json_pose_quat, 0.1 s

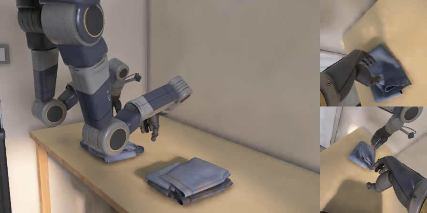R 410 116 133, -2 19 -98, -9 98 19, 45, tips 15 16 125, 21 77 125, 4 77 125, -13 78 122, -28 80 109. L 369 348 109, 5 -28 -96, 17 -95 28, 46, tips 15 -16 124, 21 -78 126, 4 -77 125, -12 -77 122, -27 -80 110. Base. Camera -105 -971 533, 44 86 -24, 89 -45 1
{"right": {"position": [0.410, 0.116, 0.133], "rotation": [0.003, 0.048, -0.994, -0.095], "gripper": 0.045, "thumb": [0.015, 0.016, 0.125], "index": [0.021, 0.077, 0.125], "middle": [0.004, 0.077, 0.125], "ring": [-0.013, 0.078, 0.122], "little": [-0.028, 0.080, 0.109]}, "left": {"position": [0.369, 0.348, 0.109], "rotation": [0.141, 0.986, 0.086, 0.012], "gripper": 0.046, "thumb": [0.015, -0.016, 0.124], "index": [0.021, -0.078, 0.126], "middle": [0.004, -0.077, 0.125], "ring": [-0.012, -0.077, 0.122], "little": [-0.027, -0.080, 0.110]}, "base": [0.000, 0.000, 0.000]}

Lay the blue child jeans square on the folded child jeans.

{"right": {"position": [0.398, 0.149, 0.123], "rotation": [0.008, 0.058, -0.992, -0.115], "gripper": 0.046, "thumb": [0.015, 0.017, 0.125], "index": [0.021, 0.078, 0.125], "little": [-0.027, 0.080, 0.109]}, "left": {"position": [0.361, 0.374, 0.103], "rotation": [0.144, 0.985, 0.089, 0.016], "gripper": 0.045}}
